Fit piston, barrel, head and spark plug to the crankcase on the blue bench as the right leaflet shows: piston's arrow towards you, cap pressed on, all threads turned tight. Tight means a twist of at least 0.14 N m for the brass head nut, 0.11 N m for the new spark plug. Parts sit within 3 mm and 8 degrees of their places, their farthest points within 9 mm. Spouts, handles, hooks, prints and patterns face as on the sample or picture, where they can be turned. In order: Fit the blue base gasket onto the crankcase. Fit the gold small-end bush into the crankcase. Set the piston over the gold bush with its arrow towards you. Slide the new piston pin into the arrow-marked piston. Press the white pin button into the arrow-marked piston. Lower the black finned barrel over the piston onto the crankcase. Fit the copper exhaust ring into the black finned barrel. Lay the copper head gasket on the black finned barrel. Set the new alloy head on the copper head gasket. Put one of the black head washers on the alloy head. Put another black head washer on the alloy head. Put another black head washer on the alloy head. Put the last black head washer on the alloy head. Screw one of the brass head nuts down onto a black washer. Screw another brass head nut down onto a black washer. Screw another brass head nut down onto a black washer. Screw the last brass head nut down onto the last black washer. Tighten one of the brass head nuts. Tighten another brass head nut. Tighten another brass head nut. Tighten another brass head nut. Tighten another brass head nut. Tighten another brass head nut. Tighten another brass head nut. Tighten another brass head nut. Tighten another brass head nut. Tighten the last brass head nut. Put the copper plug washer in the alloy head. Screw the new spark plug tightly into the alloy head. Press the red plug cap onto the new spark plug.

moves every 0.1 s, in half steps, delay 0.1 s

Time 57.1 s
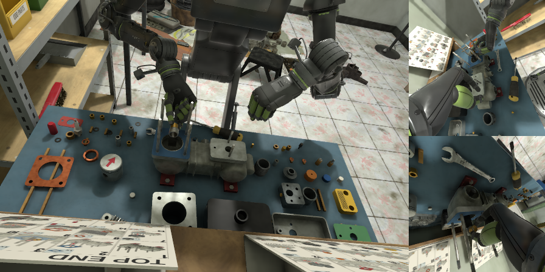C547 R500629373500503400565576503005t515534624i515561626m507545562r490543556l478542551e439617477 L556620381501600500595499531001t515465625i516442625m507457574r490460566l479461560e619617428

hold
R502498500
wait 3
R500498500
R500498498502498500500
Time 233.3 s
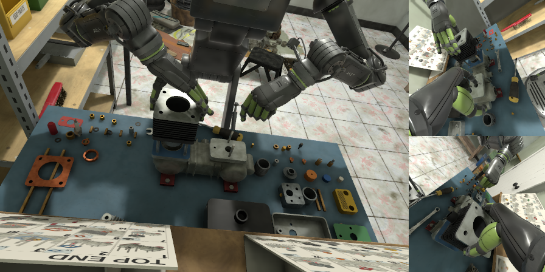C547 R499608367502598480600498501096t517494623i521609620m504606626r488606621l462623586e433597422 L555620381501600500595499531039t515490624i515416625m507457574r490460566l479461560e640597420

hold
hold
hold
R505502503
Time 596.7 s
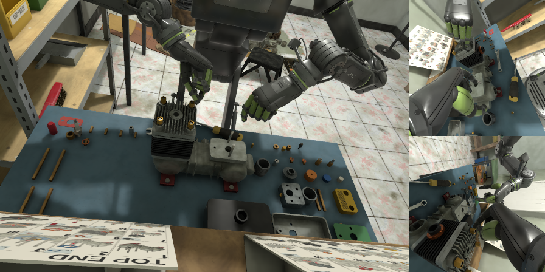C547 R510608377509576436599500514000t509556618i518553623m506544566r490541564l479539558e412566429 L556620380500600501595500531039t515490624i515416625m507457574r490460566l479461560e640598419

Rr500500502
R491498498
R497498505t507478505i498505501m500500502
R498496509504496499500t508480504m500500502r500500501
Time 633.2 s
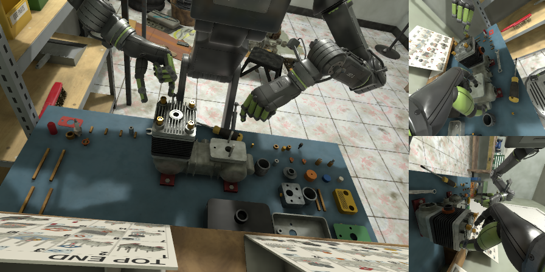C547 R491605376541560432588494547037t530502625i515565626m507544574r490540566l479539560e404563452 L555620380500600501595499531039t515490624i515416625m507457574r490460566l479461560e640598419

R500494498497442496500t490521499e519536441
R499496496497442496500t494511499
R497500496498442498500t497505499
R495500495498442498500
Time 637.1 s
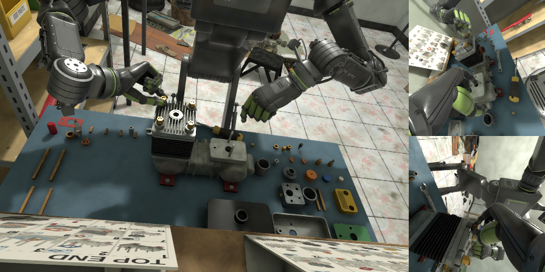C547 R490609374584554499505495600000t515541622i515562626m507544567r490540559l479539554e423581420 L555620380500600501595499531039t515490624i515416625m507457574r490460566l479461560e640598420

R502496512500526500500
R502496510500516500500t510547464m500500497l500501498
hold
Rm500501498r499501499l500501499
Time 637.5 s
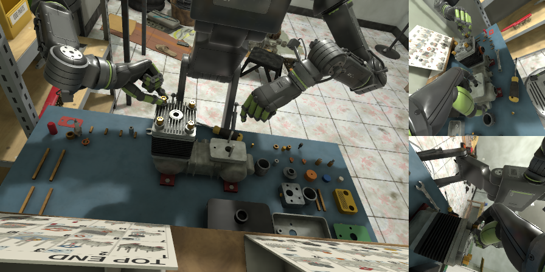C547 R490609375583554486519495598000t515541622i516561626m507544565r490541557l479540552e419580424 L555620380500600501595499531039t515490624i515416625m507457574r490460566l479461560e640598419

hold
R502496508500502498500
R504496509500510498500r500502499l500501500
R504496511500520500500
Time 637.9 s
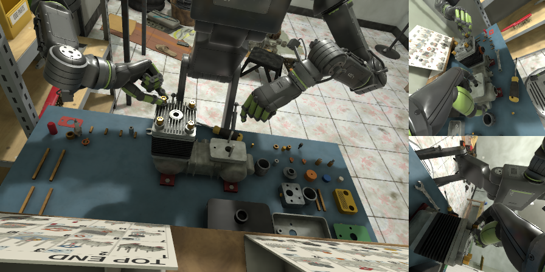C547 R490609375583554485521495598000t515541622i516561626m507545563r490542556l478541551e419580424 L555620380500600501595499531039t515490624i515416625m507457574r490460566l479461560e640598419

R504494511500524500500
R504496511500522500500
R504496509498514500500
hold
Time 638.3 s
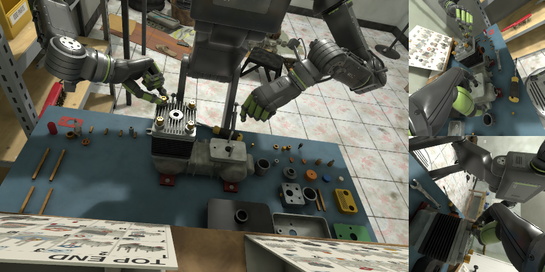C547 R490609375580554473536495593000t514540622i516561626m507545563r490543556l478542551e415578431 L555620380500600501595499531039t515490624i515416625m507457574r490460566l479461560e640598419

hold
R505496507500508500500
R506494509500516500500
R506494509500520500500
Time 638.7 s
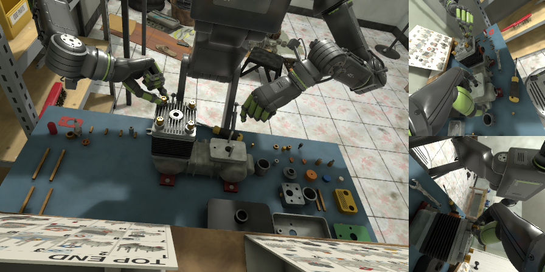C547 R490609375577554468541495591000t514540622i516561626m507545563r490543556l478542551e413577434 L555620380500600501595499531039t515490624i515416625m507457574r490460566l479461560e640598419

R506496509500518498500
R505496507500512498500
Rt511548463i516440449
R505494505
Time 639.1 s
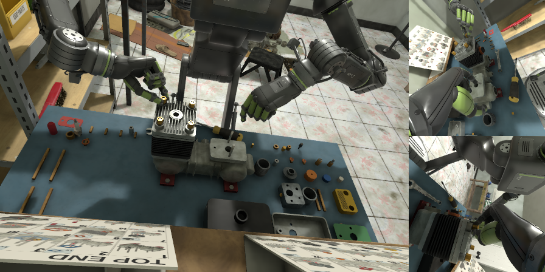C547 R490609375575554462549494587000t514540623i516561625m507545563r490543556l478542551e411576437 L555620380500600501595499531039t515490624i515416625m507457574r490460566l479461560e640598419

hold
R505494505498502500500
R505494507498508500500
R505494507500516500500
R507496507500520500500
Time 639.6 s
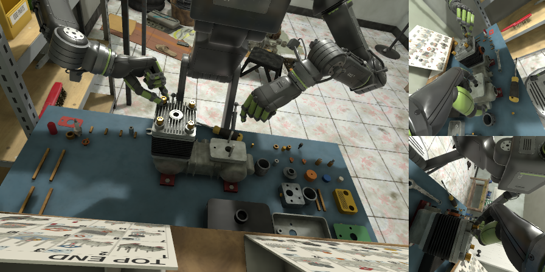C547 R490609375573554459552495585000t514540623i516561625m507545563r490543556l478542551e411576438 L555620380500600501595499531039t515490624i515416625m507457574r490460566l479461560e640598419

R508494509498520500500
R501496514500510500500t510546462i516441451
Rt510542464i515445453
R486500523t512535469i513449455
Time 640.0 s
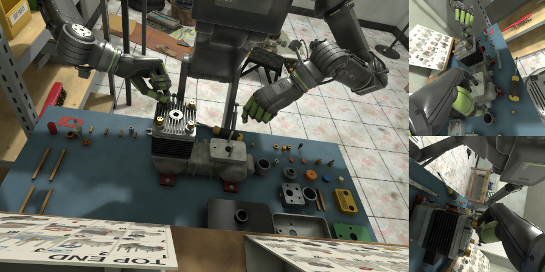C547 R494609374569554452560494580000t510558614i517550623m507546562r490543556l478542551e409574441 L556620380500600501595500531039t515490624i515416625m507457574r490460566l479461560e640598420

Rt513527477i513453457
R485500499t513526479i512454460
R493496495t510516489i508463473m500498503r500499502l500499501
R499492496t507493504i502489495m500497508r500497506l501497503
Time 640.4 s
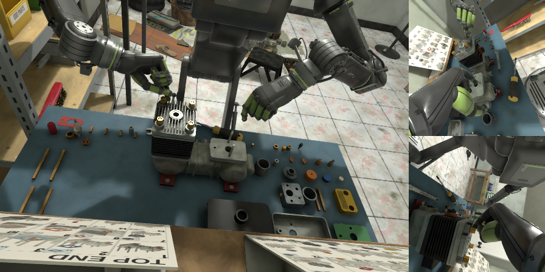C547 R493608377569554452560494580000t509558614i518549623m507547562r490543556l478542551e409574442 L556620381500600501595500531039t515490624i515416625m507457574r490460566l479461560e640598419

R495486497t505475509i498513502m500497510r500498508l501498507
R489480498t505474508i497517503m500499506r500499507
R488480500m500500502l500500504
R493484504t503490503i498506501m500500502r500500502
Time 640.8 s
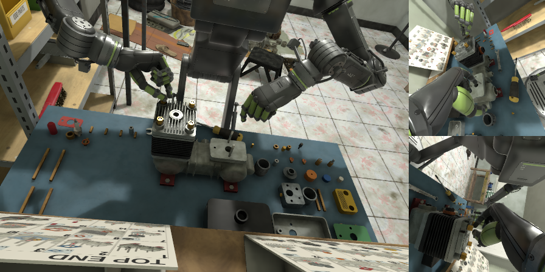C547 R492606376569554451561495579003t513535623i516561625m507544571r490541564l479539558e409573442 L555620380500600501595499531039t515490624i515416625m507457574r490460566l479461560e640598419

R494490503l500500501
R496494503m500500502
Rm500500502
hold
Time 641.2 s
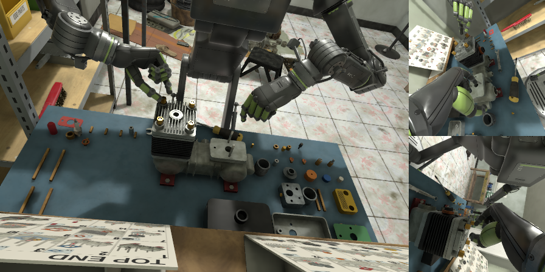C547 R491604376569554451561495579010t515529625i515564625m507543573r490541566l478539559e408572442 L555620380500600501595499531039t515490624i515416625m507457574r490460566l479461560e640598419

hold
R510498500500488500500
R520498498500474500500e520518455
R530498496500462500500
R538498495500452500500
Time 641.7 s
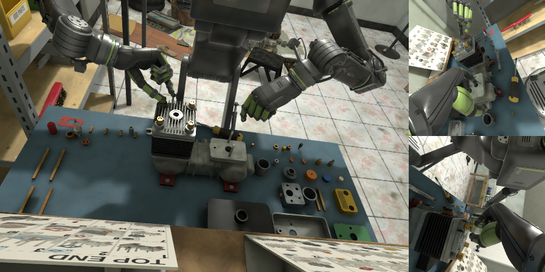C547 R494604376575554461550495587010t515529625i515564625m507543574r490541566l478539559e412576434 L555620380500600501595499531039t515490624i515416625m507457574r490460566l479461560e640598419

R544498493500446502500
R544496493500446502500
R540498494498452500500
R536498497500458500500e559502429
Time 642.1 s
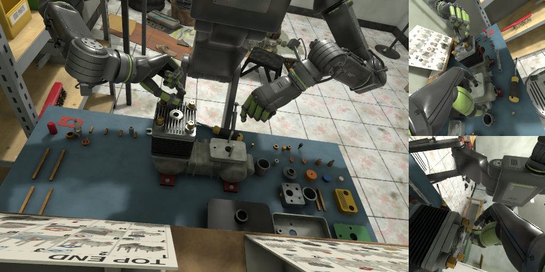C547 R503604375584554492512495599010t515529625i515564625m507543574r490541566l478539559e426582416 L555620380500600501595499531039t515490624i515416625m507457574r490460566l479461560e640598420

R528498499500466502500
R520496498500476502500
R510498500500488500500
hold
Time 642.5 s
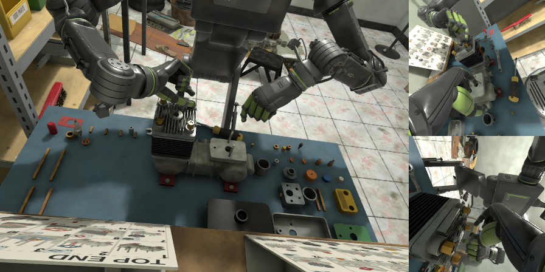C547 R508604375583554511490495599010t515529625i515564625m507543574r490541566l478539559e434581408 L556620380500600501595499531039t515490624i515416625m507457574r490460566l479461560e640598419

R501498504
hold
hold
R500498502498498500500
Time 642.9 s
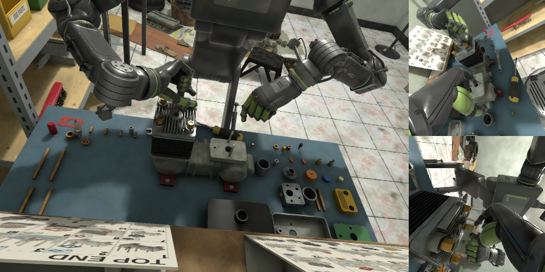C547 R508604375583554512489495599010t515529625i515564625m507543574r490541566l478539559e435582407 L555620380500600501595499531039t515490624i515416625m507457574r490460566l479461560e640598419

hold
R500506502
R500514502
R500518502
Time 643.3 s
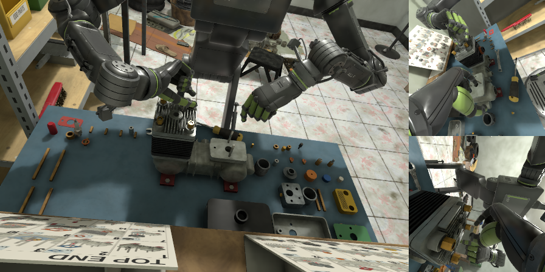C547 R508605375583554512488496599010t515529625i515564625m507543574r490541566l478539559e435582407 L556620380500600501595499531039t515490624i515416625m507457574r490460566l479461560e640598419

R500518502
R500512502
hold
hold
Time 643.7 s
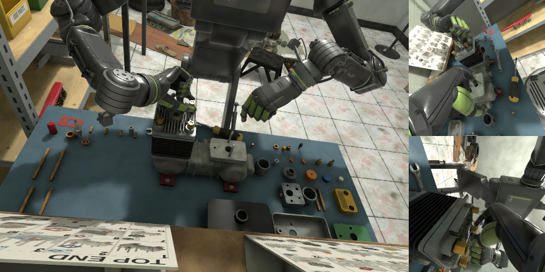C547 R508609375583554512488496599010t515529625i515564625m507543574r490541566l478539559e436583407 L555620380500600501595499531039t515490624i515416625m507457574r490460566l479461560e640598419

hold
hold
hold
R498496502
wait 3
R502498502500492500500
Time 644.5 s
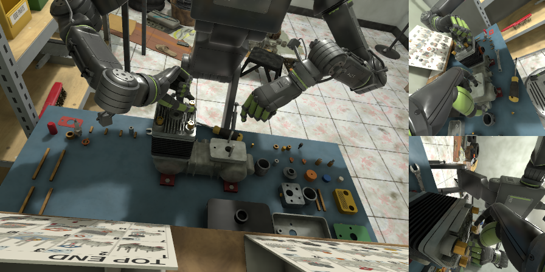C547 R508609375583554512488496599010t515529625i515564625m507543574r490541566l478539559e435583407 L555620380500600501595499531039t515490624i515416625m507457574r490460566l479461560e640598419

R502498500500484500500
R502498500500488500500
hold
hold
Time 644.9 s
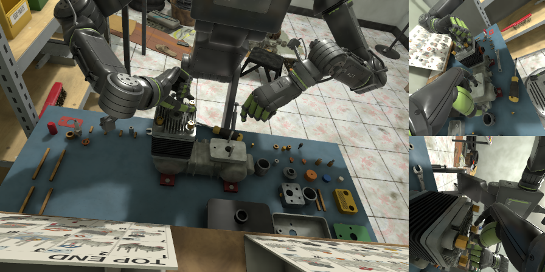C547 R508609375582554519480495598010t515529625i515564625m507543574r490541566l478539559e438583405 L556620380500600501595499531039t515490624i515416625m507457574r490460566l479461560e640598419

hold
Rt500506499i500496500
hold
Rt500505500i501495500
Rt500503500i501495500
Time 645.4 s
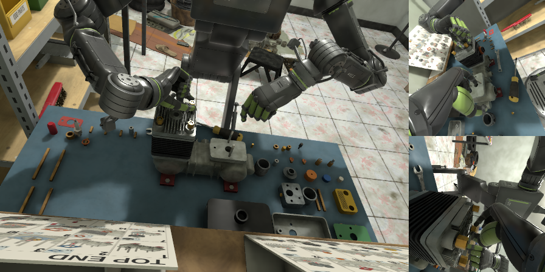C547 R508609375582554519481496598003t515534624i515561625m507543574r490541566l478539559e438583405 L555620380500600501595499531039t515490624i515416625m507457574r490460566l479461560e640598419

Rt500499500i500499500
Rt502522491i504478490m500500499r500500499l501500499
Rt506543475i509459473m500500497r500500497l501500497
Rt510553459i512450456
